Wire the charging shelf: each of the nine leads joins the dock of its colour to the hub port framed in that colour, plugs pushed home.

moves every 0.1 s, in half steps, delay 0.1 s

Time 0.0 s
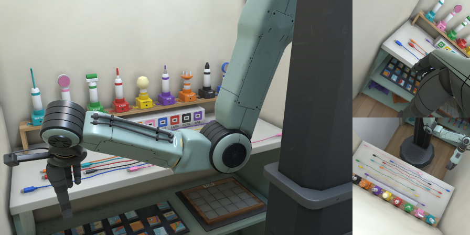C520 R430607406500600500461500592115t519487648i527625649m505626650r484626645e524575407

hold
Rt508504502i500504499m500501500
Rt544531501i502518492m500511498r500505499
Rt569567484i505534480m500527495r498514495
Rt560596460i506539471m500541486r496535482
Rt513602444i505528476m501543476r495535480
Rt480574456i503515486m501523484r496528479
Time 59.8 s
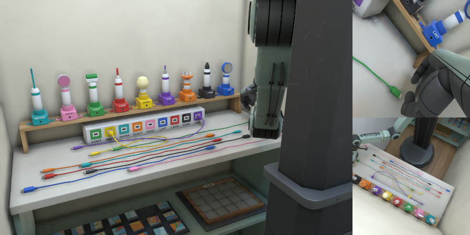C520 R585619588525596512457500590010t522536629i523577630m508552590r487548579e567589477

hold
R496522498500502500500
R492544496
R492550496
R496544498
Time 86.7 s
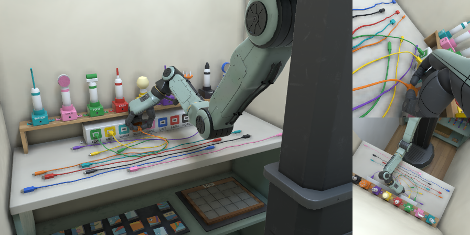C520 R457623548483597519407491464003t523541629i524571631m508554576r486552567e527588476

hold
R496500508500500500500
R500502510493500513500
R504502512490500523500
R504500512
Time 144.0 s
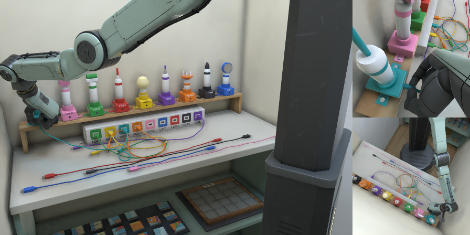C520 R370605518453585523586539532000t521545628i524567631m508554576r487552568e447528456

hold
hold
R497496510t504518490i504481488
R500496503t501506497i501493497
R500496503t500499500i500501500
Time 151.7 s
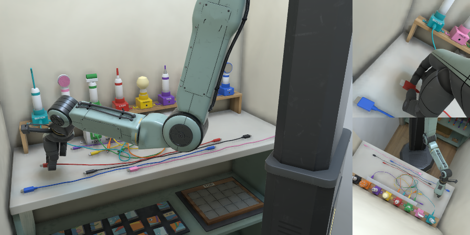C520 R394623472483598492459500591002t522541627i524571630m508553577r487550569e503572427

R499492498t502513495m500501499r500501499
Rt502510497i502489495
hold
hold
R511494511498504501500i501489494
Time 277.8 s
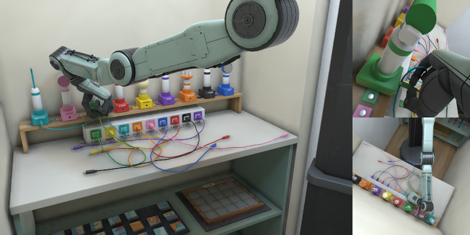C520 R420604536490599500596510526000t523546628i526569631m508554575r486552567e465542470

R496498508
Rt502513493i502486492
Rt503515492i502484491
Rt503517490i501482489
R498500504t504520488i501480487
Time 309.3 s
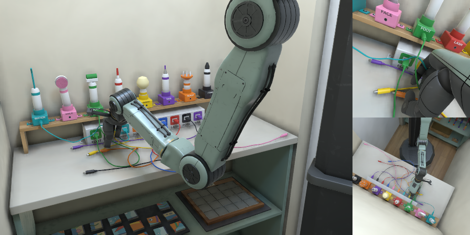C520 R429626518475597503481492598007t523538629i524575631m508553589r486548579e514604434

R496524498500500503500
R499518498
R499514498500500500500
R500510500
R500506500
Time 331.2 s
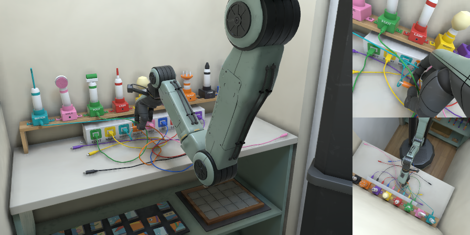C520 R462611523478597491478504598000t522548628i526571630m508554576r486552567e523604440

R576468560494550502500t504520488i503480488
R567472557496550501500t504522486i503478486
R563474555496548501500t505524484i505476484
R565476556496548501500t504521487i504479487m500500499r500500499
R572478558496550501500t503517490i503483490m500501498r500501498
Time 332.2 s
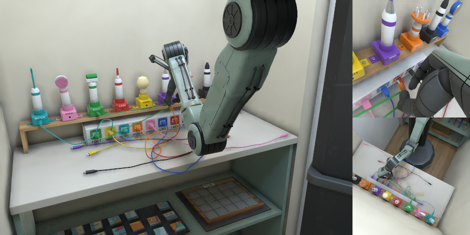C520 R496598555472596505563515576004t533532638i527555623m508554574r487553566e521593464

R618512571490552500500t496558463i502491497m500500501
R515498503500498503500t496566460i501494499 B500500500
R498488484504484505500t496576457i500497500
R531490501i500499501
R547494515t498554461
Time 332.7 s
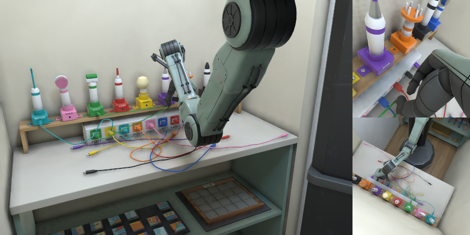C520 R497600559472596505574518565002t531528642i529544619m508554575r486552567e519590468

R549496518500506500500
hold
R548492513i500500499
R544492512
R541494511
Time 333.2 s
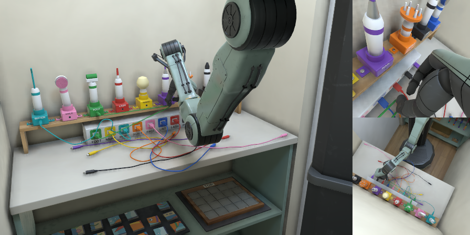C520 R497600560472596504574519564002t532527643i529544620m508554575r486552567e519590468

R541494514i500500501
R541494514
R523496507t500533473i500497503
R492500496t502528477i500497506
R478502491
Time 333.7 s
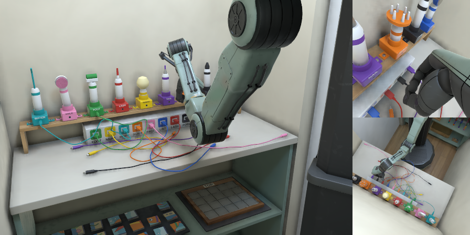C520 R505599562472596506576519562000t526552632i529546614m508554576r486552567e521589469

R484502495502498499500t497499497i496516517m500499503r500499503
R498500501500498500500m500499508r500498507
R507500502m500499509r500497509
Rm500499508r500498507
R499500498m500500506r500499505
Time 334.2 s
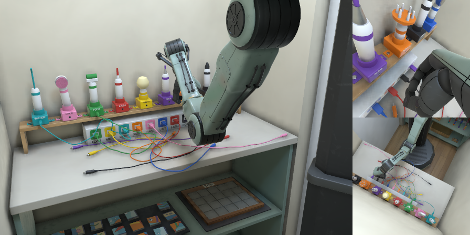C520 R501599561472596505576519563000t523547633i529548617m508553581r487550572e520589469

R500498500r500500503
Rr500500502
R503500500m500500501
Rr500500501
Rm500500501
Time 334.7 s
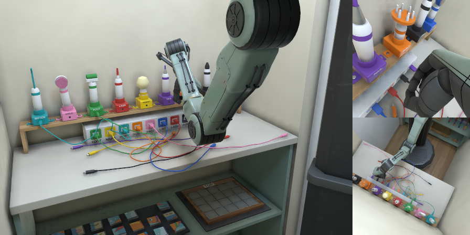C520 R502599561472596505576519563000t523546633i528549618m508553589r487548579e520589469

hold
hold
hold
hold
hold
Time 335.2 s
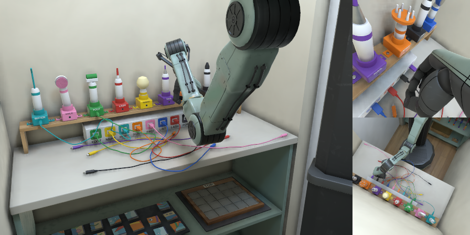C520 R502599561472596505576519563000t523546633i528549618m508552589r487548580e520589469

hold
hold
hold
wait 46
R491500495497492500500
R481500485496480498500
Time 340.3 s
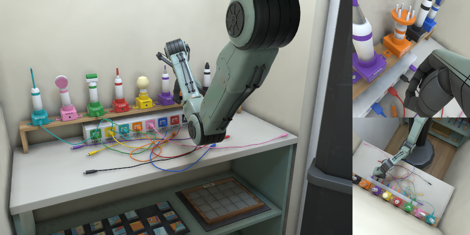C520 R502599561472596505576519563000t523546633i528549618m508553589r487548580e520589469

R469498476493468498500
R461498469492458499500
R456498466492450499500
R452498461492444499500
R450498458493442498500
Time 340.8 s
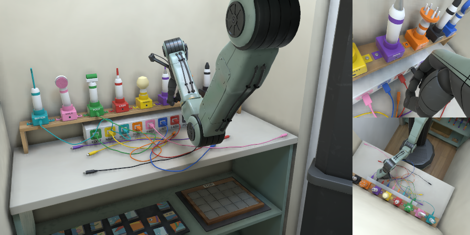C520 R494599554474596492556521580000t522546633i528549618m508553589r487548580e519590467

R452498457495442496500i497512510
R452496457496442498500t500501496i497515511
R453496458497442500500t500494496i496522512
R453496458500442500500t500490496i495525512
R454496457502444499500t501492496i496520509
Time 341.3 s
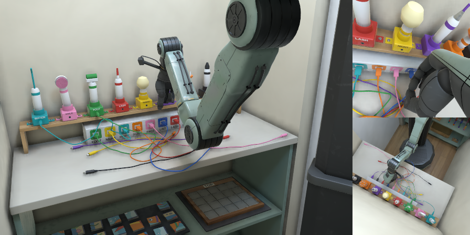C520 R480598541488596475500525597000t521543633i527557622m508553590r487548580e517591465

R456496456503444500500
R457496457503446500500
R464498462503452500500i500501500
R470500468502460503500
R479498476502470503500
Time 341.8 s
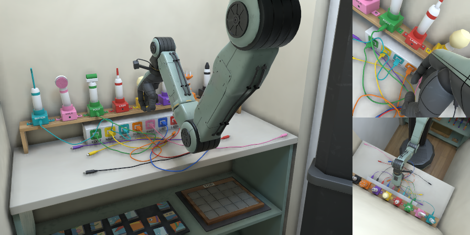C520 R469597530502597476455523586010t522535629i523577631m508553590r487548580e515592462

R485498484501480502500
R491498492500490500500
R499500498
hold
hold
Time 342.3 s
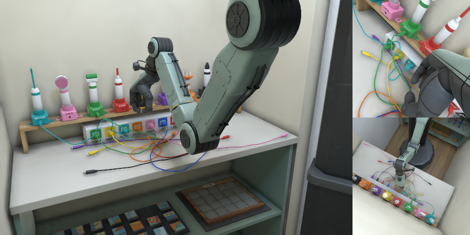C520 R465597525506597478437521575010t522535629i523577631m508553590r487548580e514593461

R498500504500510500500t500502500i500498500
R495502506497522500500t500502499i500498499
R493502510496532498500t501509496i502492496m500500498r500500498
R491502514498540497500t500502500i500498500m499500500r500500501
R488504517499548498500t500503499i500496499m500500499r500500499
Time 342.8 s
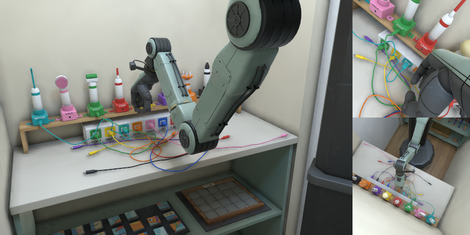C520 R464598526503597476446522582008t522537628i524575630m508553589r487548580e513592461

R486504518499554498500t500509496i501491496m500500497r500500497
R486502518502556499500t500499501i500502501m500500501r500500501
R488502517504556499500r500500502
R488504517506556501500
R487504515506556501500
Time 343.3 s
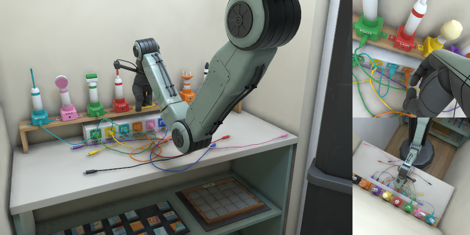C520 R460599532491597477497523597001t523542627i524572630m508552589r487548579e508591460

R487504515508556501500
R485504514511556501500
R485506514514554502500
R485508514517554502500
R483510511518554504500
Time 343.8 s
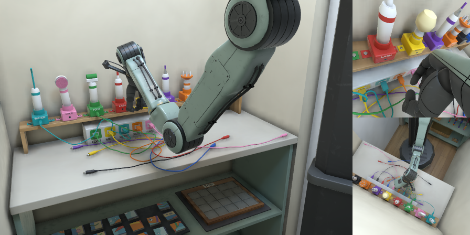C520 R456600537481598493548515586004t523540628i524574630m508552590r487548580e501589458

R483512508518554504500
R485518504516552501500
R486524498511550501500
R487534493506540501500
R487544490502528499500
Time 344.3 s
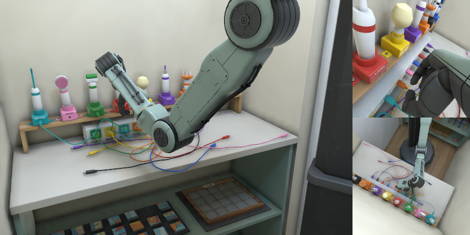C520 R452604540481597518584506553004t523540628i524574630m508552590r487548580e494587456

R488544491500516500500
R491532495
R495516496500500500500
hold
R500500500
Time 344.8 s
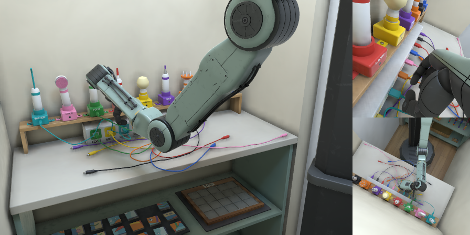C520 R449614538484596522591506541004t523540628i524574630m508552590r487548580e492586455

hold
R500502500
R498508501500502500500
R497516502499504498500
R496518501497504500500
R496518501497504500500
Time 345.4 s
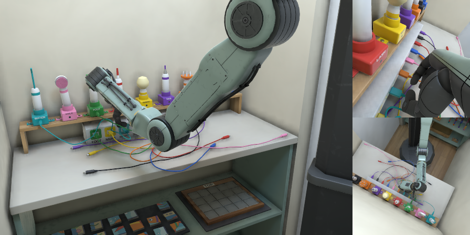C520 R449616538486597521592505539004t523540628i524574630m508552590r487548580e492586455

R495518504499504498500
R494518502499504498500
R496520501497504500500
R496520501497504500500
R497518502499504498500
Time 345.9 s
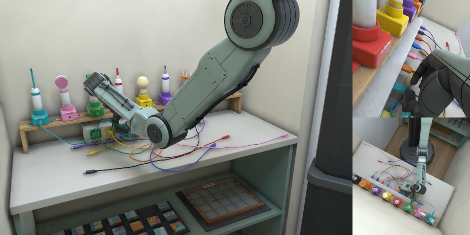C520 R447622539487597520593505535004t523540628i524574630m508552590r487548580e490584456

R497516502500504500500
R497512502
Rt500499501
hold
Rt500501501i500499500
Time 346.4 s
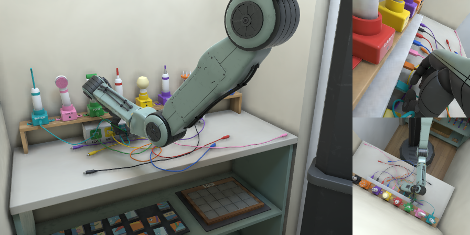C520 R447624539488597520594505533004t522540628i524574630m508552590r487548580e489583457

R500502500t500504501i500495500
hold
Ri501495500
Rt500502501i501495500
Ri501495500
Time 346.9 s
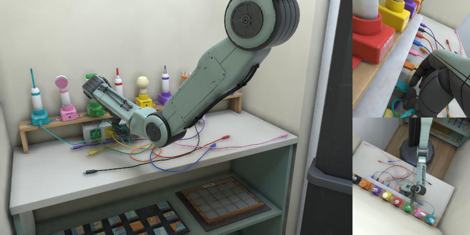C520 R447624539488597520594505533000t523544628i525569631m508552590r487548580e489583457

Rt500502501i499500500
Rt500503501
Rt500503500
Rt500503501i500501500
Rt500503501
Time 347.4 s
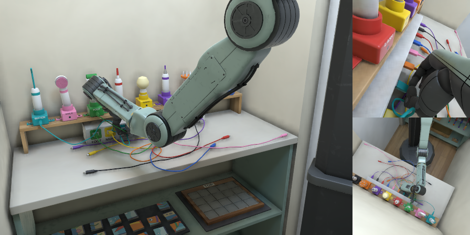C520 R447625539488597520594505533000t523549628i524568631m508553590r487548580e489583457

R495498504t500503501
R492496506t500504500
R492496506t500502498i501495498r500500499
R494498505t502511492i503486492m500500497r500500497
R498500507t504519486i505478486m500499496r500500496
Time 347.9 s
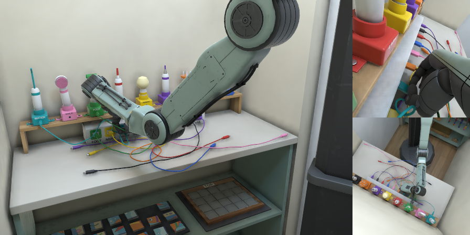C520 R446624540488597520594505533000t522553628i525568631m508553590r487549579e488582458

R499502508t504521486i504477484
R496502505m500500496r500500497
Rm500500496r500500497
Rt505521485m500500496r500500497
Rm500500496r500501497
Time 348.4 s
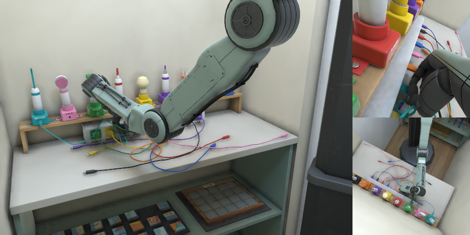C520 R446623541488597520594505533000t522554627i525566630m508552584r487549574e488581459

Rm500500496r500501497
Rm500500496r500501497
Rm500501497r500501497
Rr500501497
Rt505520486i504478486
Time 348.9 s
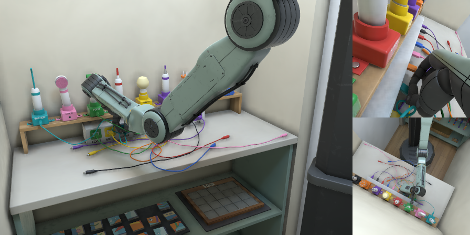C520 R445623541488597520594505533000t522554627i525566630m508553577r487550569e488581459

Rt504513490i503484490m500500502r500500502
Rt502499498i501496497m500500507r500499506
Rt501488502i499505501m500501509r500499506
Rt500488502i498507501m500500507r500499507
R497502500t500489503m500500506r500499506
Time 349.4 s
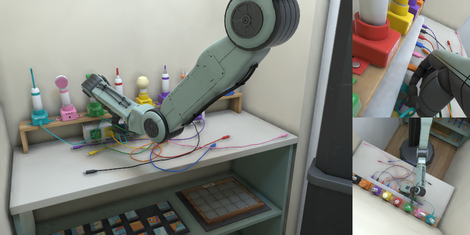C520 R445623541488597520594505533000t523549626i525568630m508553585r487550574e488581459

Rt499492503m500499504r500499505
Rt500493502m500500502
Rt500493502i500501500m500500501
Rt500492502i500502500
Rt500493503
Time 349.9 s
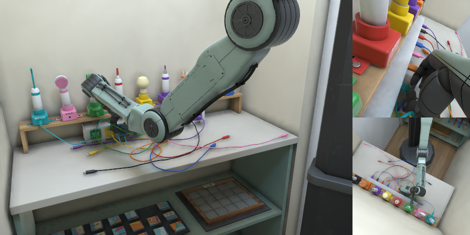C520 R445623541488597520594505533004t522540627i524573630m508553589r487548580e488581459

R502500496t500494503
R502494493
R507486492500498500500t500497502
R510478493501494502500t500501500
R514474492503492500500t500504499
